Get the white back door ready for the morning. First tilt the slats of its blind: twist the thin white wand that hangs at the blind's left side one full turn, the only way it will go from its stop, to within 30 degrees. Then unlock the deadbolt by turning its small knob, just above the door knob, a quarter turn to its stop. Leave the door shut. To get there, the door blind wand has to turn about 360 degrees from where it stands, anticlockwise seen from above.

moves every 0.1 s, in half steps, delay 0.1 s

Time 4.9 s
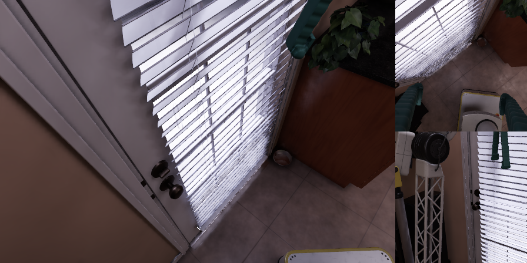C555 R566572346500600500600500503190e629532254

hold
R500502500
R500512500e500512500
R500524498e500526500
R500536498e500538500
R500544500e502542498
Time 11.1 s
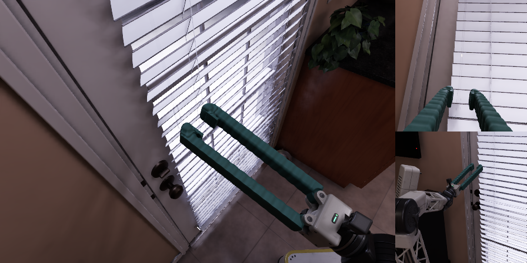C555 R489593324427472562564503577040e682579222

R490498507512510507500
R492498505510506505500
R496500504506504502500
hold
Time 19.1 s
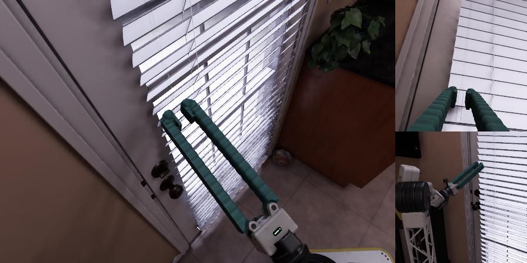C555 R479593330442466574578500562021e656575232

R500500500
hold
hold
hold
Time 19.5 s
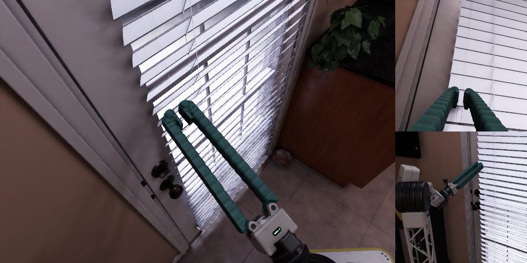C555 R479593330441466574578500562012e656575232

R500500500500498502500
R500500500500490502500
R500498500500480500500
R502498502498476500500
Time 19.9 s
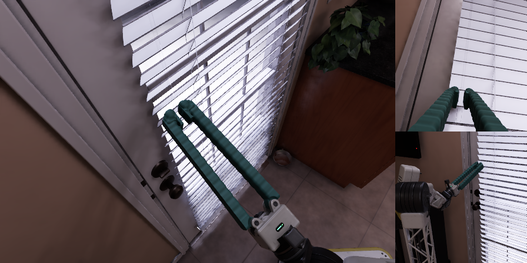C555 R479593330435464567572499570011e660576230

R502498502496480500500
R502496500496482500500
R502498500496482500500
R502496500498482500500
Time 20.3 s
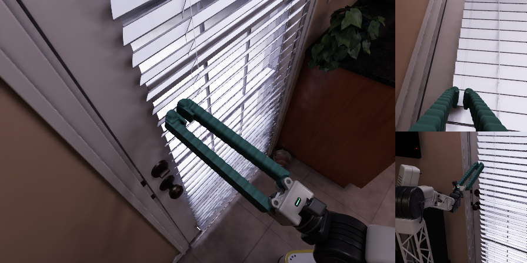C555 R479593330422465553556499583011e666577223

R502496500498484502500
R502496500498482502500
R502496500498482500500
R500496502498484502500
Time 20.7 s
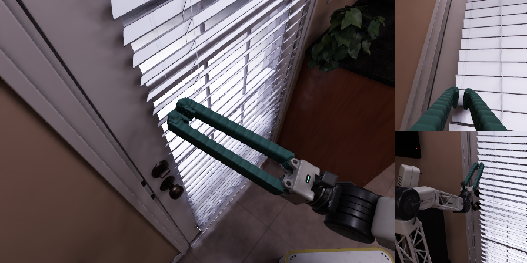C555 R479593330414466538541499591011e663577218

R500496502498482502500
R500496502500478502500
R500496502500478502500
R500496502498480504500
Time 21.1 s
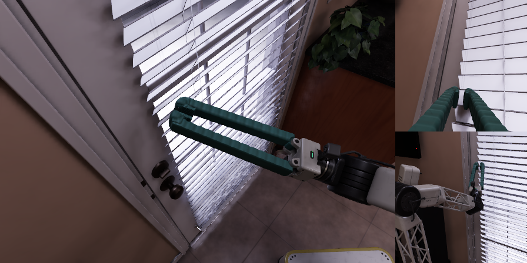C555 R480593330408467520522499598011e654576221

R498496502498478504500
R498496500498478502500
R498498500498484502500
hold
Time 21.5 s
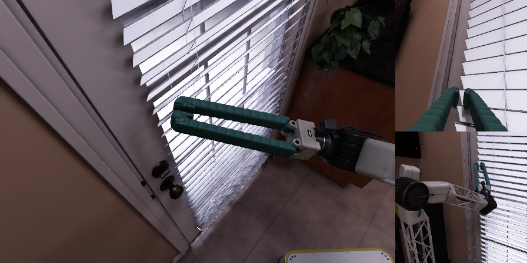C555 R480593330406467504505499600011e646575230

hold
R500498500
hold
R500498500500500500510
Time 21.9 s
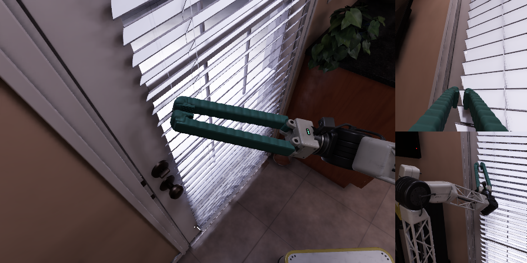C555 R480593330406466505505500600011e646575230

R500498500500500500507
hold
hold
R500498500
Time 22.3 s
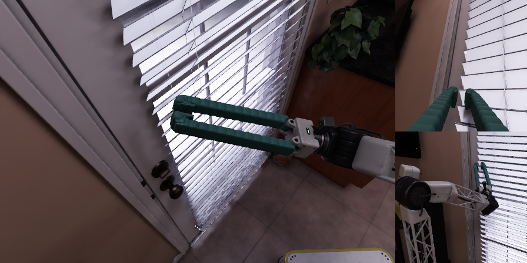C555 R480593330406466505505500600020e645575230

hold
R500498500500504500500
R500498500500514500500
R500498500500522500500
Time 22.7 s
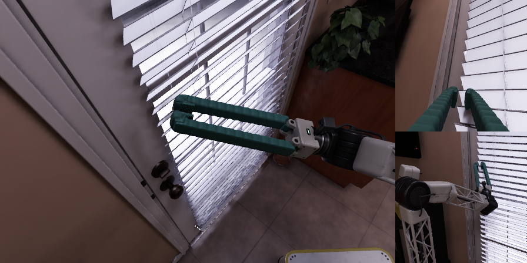C555 R479593330406466508509500600018e647575227

R500500500500528500500
R500500500500532500503
R502500498500532500500
R502500498498528498500
